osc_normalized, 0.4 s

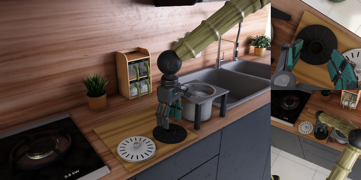R 764 -149 74, 0 0 -100, 5 100 0, 72. Camera 370 449 507, 63 -67 -39, -74 -67 -6

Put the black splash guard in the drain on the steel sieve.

[-0.001, 0.005, -0.053, 0.000, 0.000, 0.000, -0.28]
